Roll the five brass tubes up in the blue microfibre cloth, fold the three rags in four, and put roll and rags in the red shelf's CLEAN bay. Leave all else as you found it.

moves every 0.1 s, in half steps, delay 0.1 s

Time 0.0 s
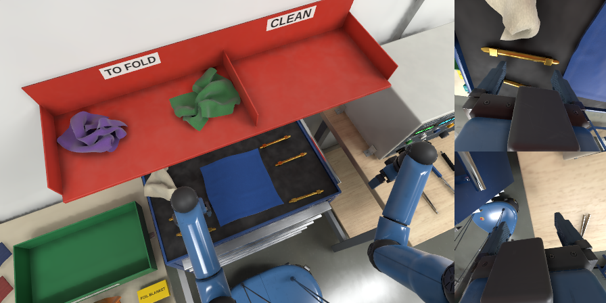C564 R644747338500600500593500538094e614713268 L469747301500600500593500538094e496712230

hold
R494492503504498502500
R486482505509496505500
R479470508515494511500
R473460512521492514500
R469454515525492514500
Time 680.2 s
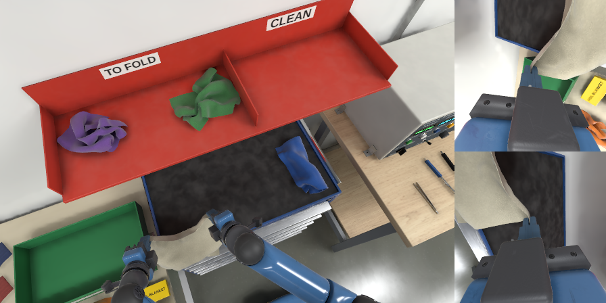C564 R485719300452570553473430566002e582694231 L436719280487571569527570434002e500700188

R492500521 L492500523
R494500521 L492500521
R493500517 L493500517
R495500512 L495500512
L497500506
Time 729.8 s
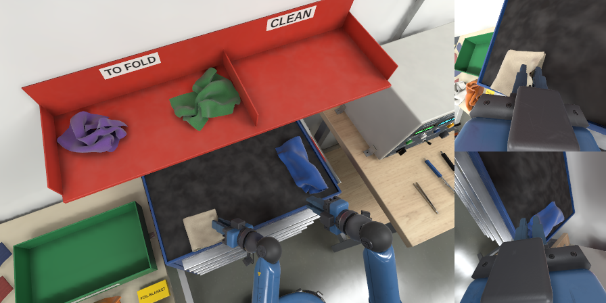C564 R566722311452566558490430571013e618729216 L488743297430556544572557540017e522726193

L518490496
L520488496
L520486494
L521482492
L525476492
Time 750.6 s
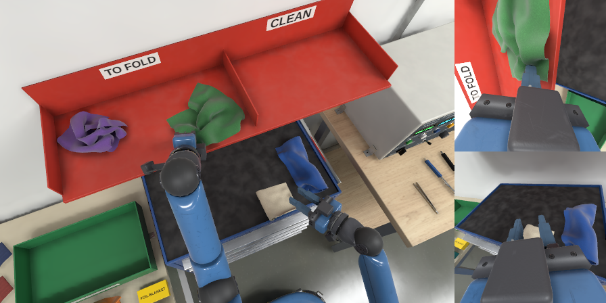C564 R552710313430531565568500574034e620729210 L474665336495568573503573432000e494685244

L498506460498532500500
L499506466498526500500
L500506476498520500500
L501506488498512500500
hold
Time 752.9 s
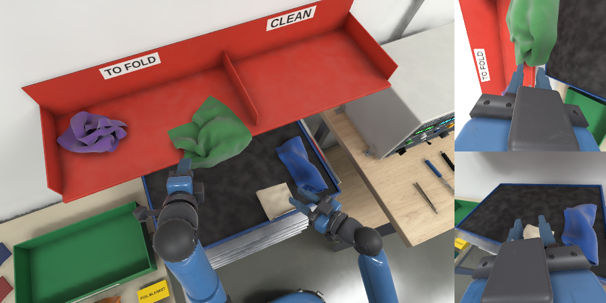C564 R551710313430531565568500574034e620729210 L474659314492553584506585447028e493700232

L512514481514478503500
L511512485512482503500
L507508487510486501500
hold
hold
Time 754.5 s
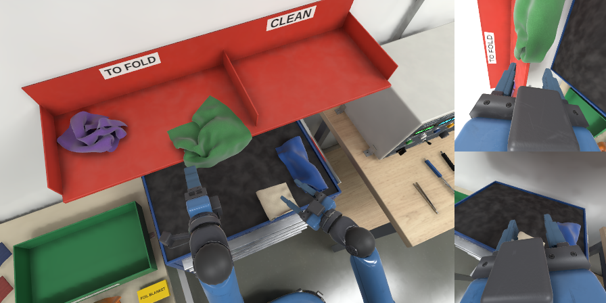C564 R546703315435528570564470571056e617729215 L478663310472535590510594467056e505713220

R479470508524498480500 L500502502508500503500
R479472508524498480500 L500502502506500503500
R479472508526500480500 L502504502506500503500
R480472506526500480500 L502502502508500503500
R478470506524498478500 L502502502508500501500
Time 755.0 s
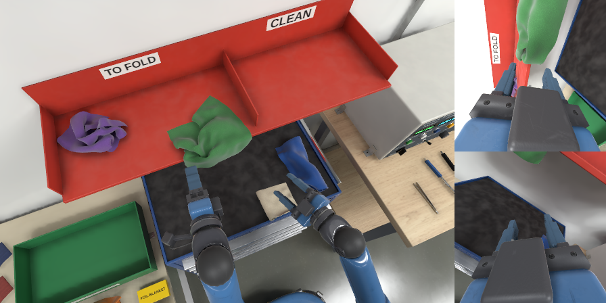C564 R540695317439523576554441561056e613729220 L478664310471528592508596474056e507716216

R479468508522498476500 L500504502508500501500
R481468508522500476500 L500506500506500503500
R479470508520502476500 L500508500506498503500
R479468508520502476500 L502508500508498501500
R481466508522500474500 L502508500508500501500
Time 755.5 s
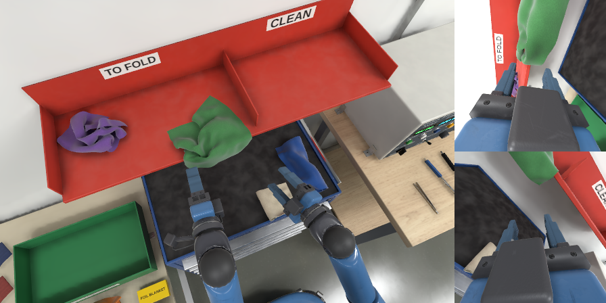C564 R534687319444520580537419546056e606727226 L478666311470520593506598480056e508719211

R481468508522500474500 L500506500506500503500
R481468508520502476500 L500506498506500503500
R481468508520502476500 L502508498506500501500
R479466508522502474500 L500506500508498501500
R479466508522500476500 L500508500508498501500
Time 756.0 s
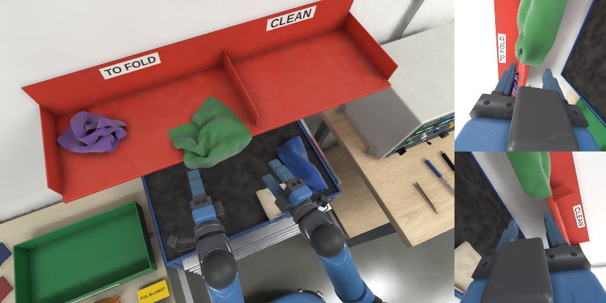C564 R528678322449516585516405527056e598724232 L478668310469514594504599487056e510721206

R481468508520500476500 L502508500506500503500
R485474507516502480500 L502504500506500503500
R488480505513500485500 L500504500
R494488503 L500502498502500500500
R498496500502500498500
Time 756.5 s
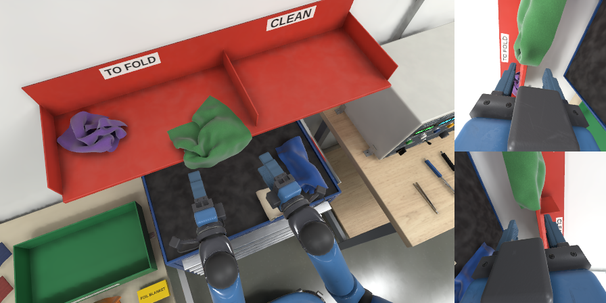C564 R523670324453511587496401510056e592721236 L478670311468508595502600493056e511723202

hold
hold
R500502502506498503493 L498500500506498499493
R500504502512494505500 L498502500512498501500
R498508502516492505500 L498504498518498502500
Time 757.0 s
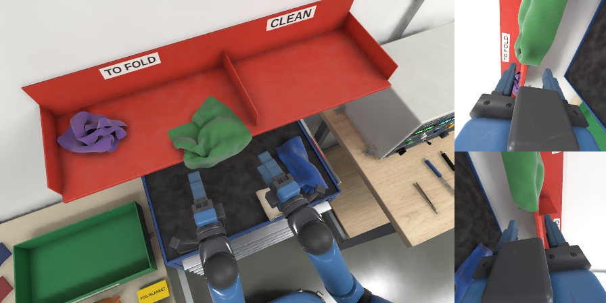C564 R523670324452509587496400507056e592722235 L478670311468505595502600495056e511723201

R498508502521490506500 L498504498522498502500
R498508504523490510495 L496506498526498502497
R496510504523490510500 L496506498526500502500
R496510504523490510500 L496506496524500504500
R496510504521490512500 L496506496524502504500
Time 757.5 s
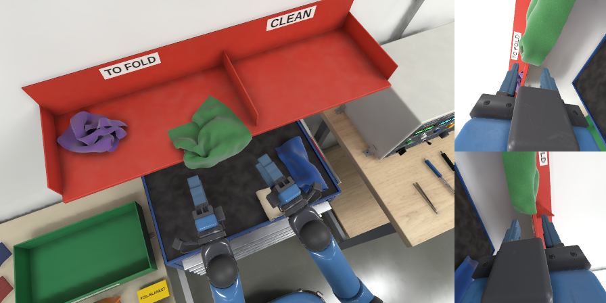C564 R522672325445489583503401488046e600725230 L477671310467485593500599516046e514726193

R496510504521490514500 L496506498526504504500
R496508504521492514500 L496506498527504506500
R498510504521494514500 L496506498525504506500
R496510504520492516500 L494506499525506506500
R494510505520492516500 L494506499525508508500
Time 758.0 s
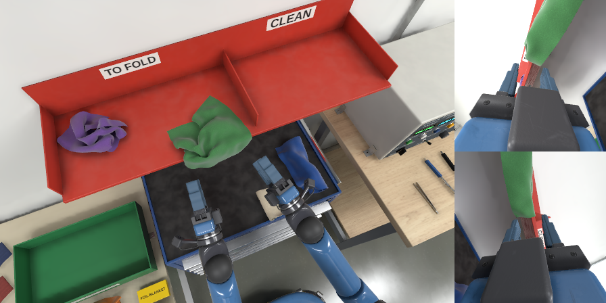C564 R521675327441465573517406469046e604726228 L476673310471461587497592540046e514727188

R496508504520494518500 L496504498525508508500
R498510504518496518500 L496504498523510508500
R499508506518498518500 L496504496523510508500
R496508504518498518500 L496506498521512508500
R496508504518498518500 L496506498521512510500
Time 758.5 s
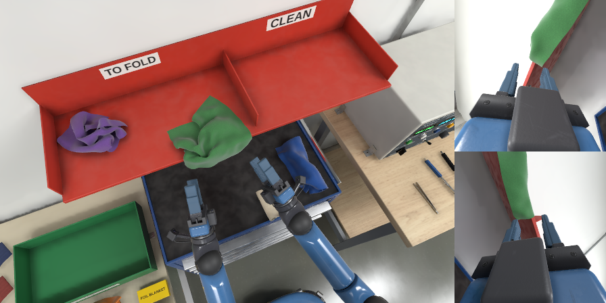C564 R520678328446443562534418454046e602725231 L475675309482440578495580560046e512727190

R494508505518498520500 L496504498521514510500
R495508507516498519500 L496504500519514508500
R491504511509500513500 L497502510513510507500
R485500517505500508500 L500500518506506503500
R482498520 L500496524
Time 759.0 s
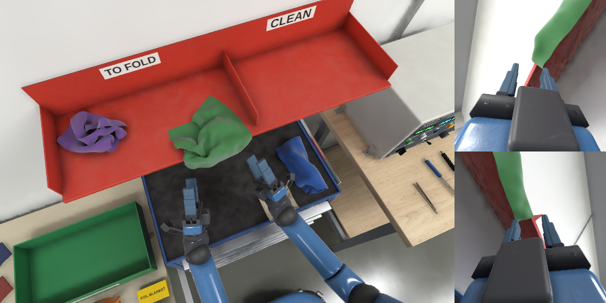C564 R519680330456427552547432444046e596722238 L474676310496427568497568573046e508724197

R482498524 L501496530
R480498524 L501496532
R480498524 L499496530
R482498522 L498498526500500500500
R487498515 L500498518
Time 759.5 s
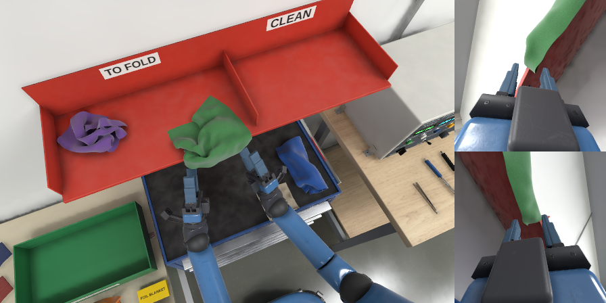C564 R513680336457425551549433443046e590717246 L474675318497426567497567574046e505721205

R495498507 L501498508
hold
hold
hold
R498496500 L500502496
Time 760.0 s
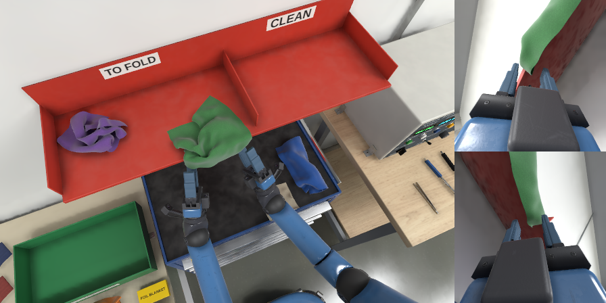C564 R512680339457426551548433443046e588715248 L474675320497426567497567574046e505720207

R498494500 L499502490
R498490500 L500502482
R500488500 L500502478
R500484500 L500504478
R500486500 L500504478
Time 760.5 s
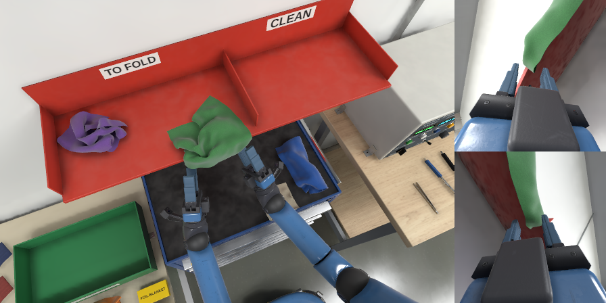C564 R511678339457426551548433443046e588715248 L473676317497426567497567574046e506722204

R498488500 L500502478
R498488500 L500504478500500502500
R498490500 L500504482
R500492500 L501502486
hold
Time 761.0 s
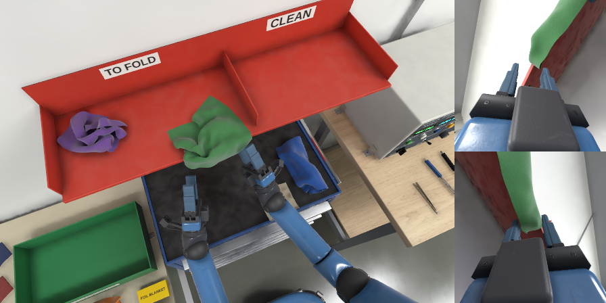C564 R511675339457426551548433443046e588715248 L473677311498426567497567574046e507724199

hold
hold
hold
R500500500500500500493
hold
hold
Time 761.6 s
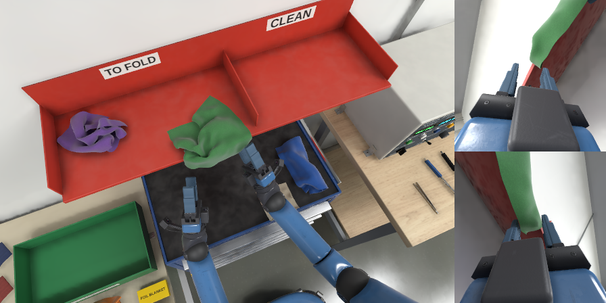C564 R511674339457426551548433444045e588715248 L473677311498426567497567574046e507724198

R500498500500500500493
hold
R500500498500500500493
R500500498
R500498500500500500493
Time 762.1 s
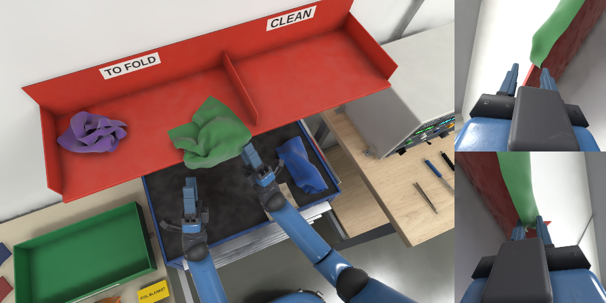C564 R511674339457426551548433444025e588715248 L473677311498426567497567574046e507724198

R500498500
R502500500500500500493
hold
R500500500500500500496
hold
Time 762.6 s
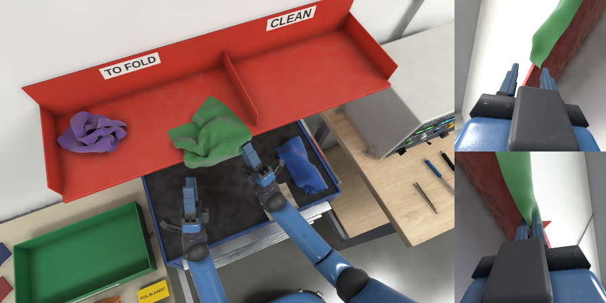C564 R511674339457426551548433444006e588715248 L473677311498426567497567574046e507724198

R500498498500500500497
hold
hold
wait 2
R503498494498500498500 L502502496497502494493
R509496487495500494500 L503506494495502486500
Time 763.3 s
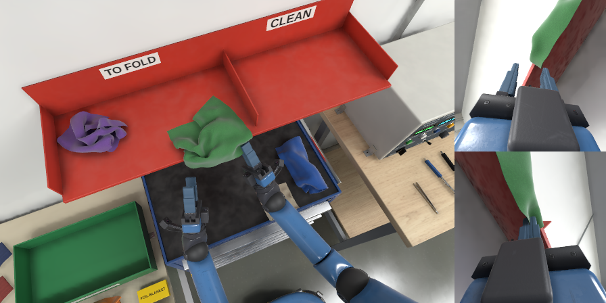C564 R511674339457426551548433444002e588715248 L473677311498426567497567574046e507724198

R512494479493500493500 L505508490494502480500
R518492472489498491500 L507508487492504477500
R517492470489498491500 L507510487490506475500
R518492472489498491500 L507512487490506475493
R514492475489498489500 L507512487490506475500
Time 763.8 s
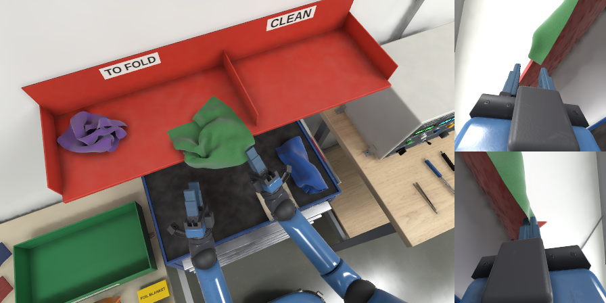C564 R514672333451433556544425450002e595721240 L475680308487432572512571569039e511726191

R514492475489500489500 L505510488490506475500
R514490473487500489500 L505510488490506477500
R514490473487498489500 L507512487490508477500
R514490475487498489500 L507512487490508475500
R516490474487500489500 L505510490490508475500
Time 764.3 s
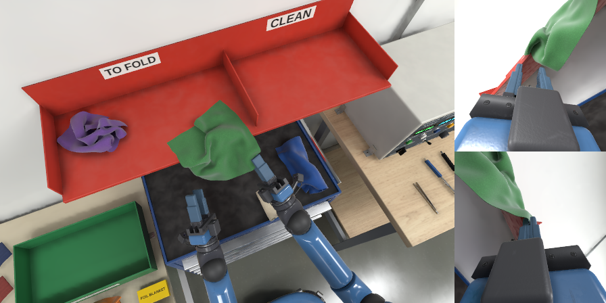C564 R518670326444446563536416460002e601725231 L476683305477444580534572560032e515728183

R514490475487500489500 L505510490490508477500
R512490475487498489500 L505512488490508477500
R514492475487498489500 L505512488490508477500
R514490475487500489500 L505512488490510477500
R514490475487500489500 L507512487488510477500
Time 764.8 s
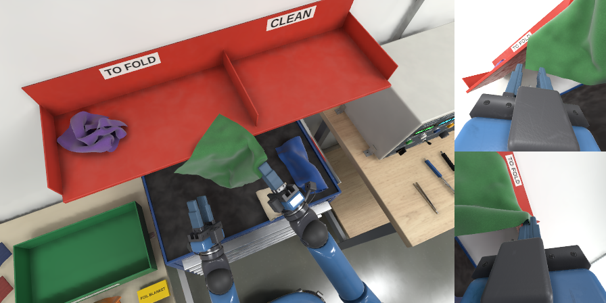C564 R522668319438461568526408471002e606727226 L478686302472459587555567550032e518729176

R514490475485500491500 L507510487488510477500
R512490477485500491500 L505510488488510477500
R512490479487500489500 L505512488488510477500
R512490481487500489500 L505512488488510477500
R511490483485500489500 L507512487488510477500
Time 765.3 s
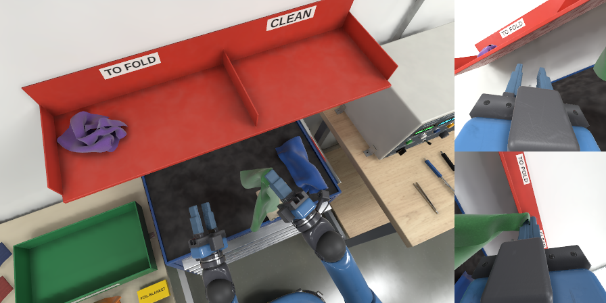C564 R526665312436477573517403484002e607728224 L479690298473475593573557536032e519729171

R507490487485500489500 L507512487488510479500
R507490491485502489500 L507512487488512479500
R506488497483502489500 L505514488488512479500
R504488502483502489500 L505514486488512479500
R502490504483504489500 L507514485488512479500
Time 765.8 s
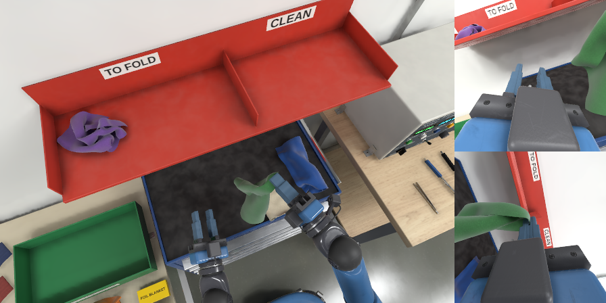C564 R528662309435494575507400498002e603726228 L481693294480491598587543522032e520729168

R502490504483504489500 L509512487486512479500
R503488506481504490500 L507512487486512479500
R503488506481504488500 L507512485488512479500
R501488506481504488500 L507514485486514481500
R501488508479504488500 L507514485486516481500
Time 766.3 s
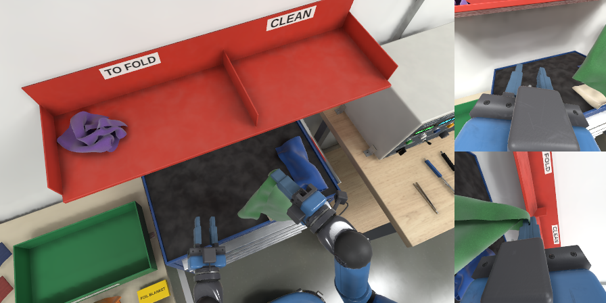C564 R529660311438514577497401515002e593721238 L483697290491506599596526507032e521729168

R501488508479504488500 L505514486486514481500
R503490508479504486500 L507514487486514481500
R503490508477504486500 L507512487486516483500
R501490506477504486500 L507512487487514485500
R500492504481504488500 L505510490489512487500
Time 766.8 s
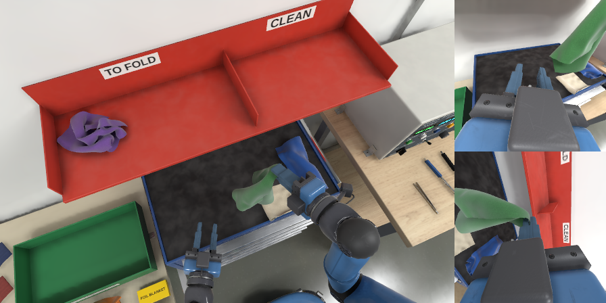C564 R529657313444537574486407535002e581711250 L485701286508519598599509490032e519729171

R500492502485504491500 L503506492493510491500
L502502496497506494500
R502498500
hold
hold
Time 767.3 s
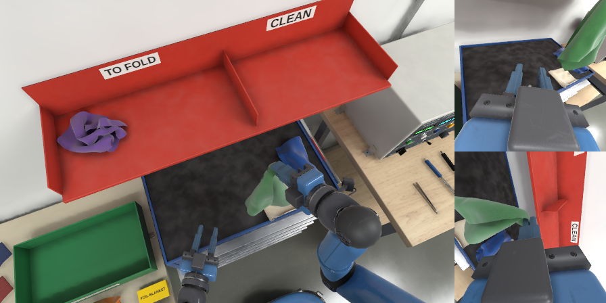C564 R529655314449548571481413546002e575704256 L486703285517524596599500483032e517729173

hold
hold
hold
hold
hold
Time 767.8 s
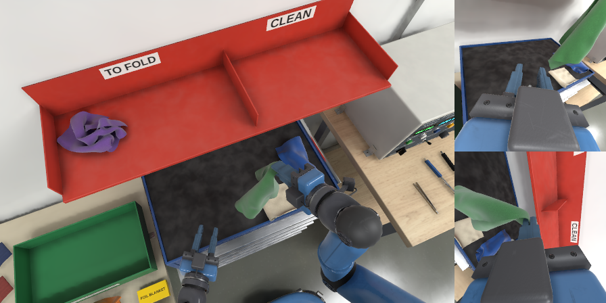C564 R530655314448548571481413546002e575704256 L486703285517524596599500483032e517729173

hold
hold
hold
hold
hold
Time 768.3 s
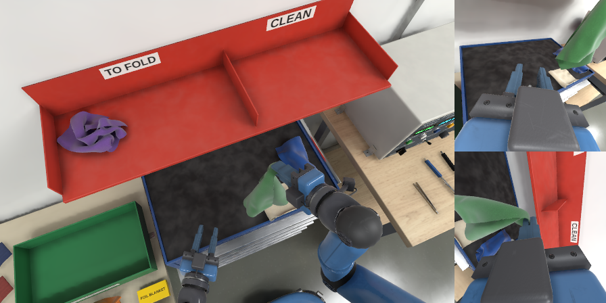C564 R530655314448548571481413545002e575704256 L486703285517524596599500483032e517729173

hold
hold
R500498500
hold
hold
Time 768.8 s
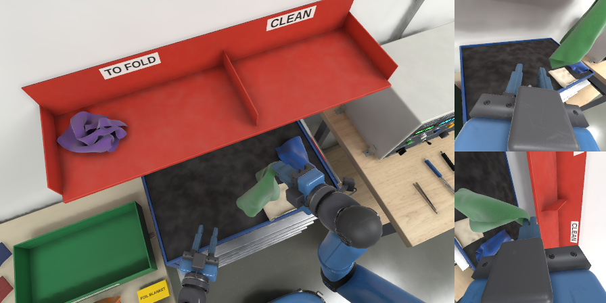C564 R530655314448548571481413545002e575704256 L486703285517524596599500483032e517729173

hold
hold
hold
hold
hold
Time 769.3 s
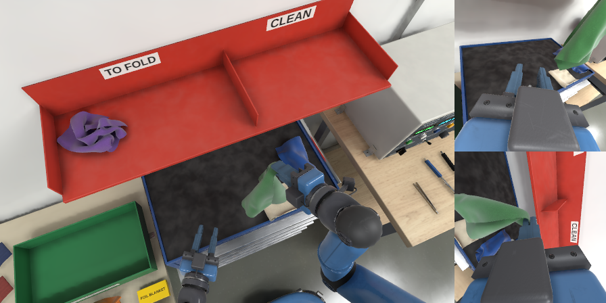C564 R530655314448548571481413545002e575704256 L486703285517524596599500483032e517729173

hold
hold
hold
hold
hold
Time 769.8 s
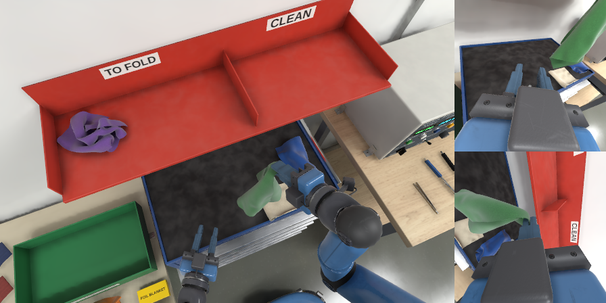C564 R530655314448548571481413545002e575704256 L486703285517524596599500483032e517729173

hold
hold
hold
hold
hold
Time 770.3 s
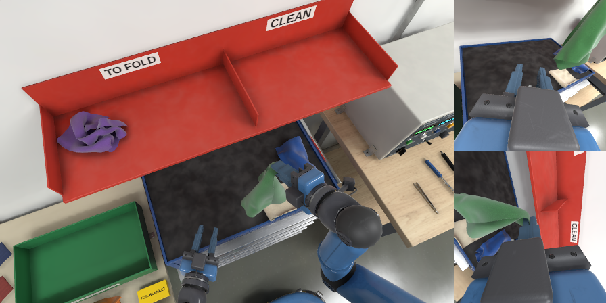C564 R530655314448548571481413545002e575704256 L486703285517524596599500483032e517729173

hold
hold
hold
hold
hold
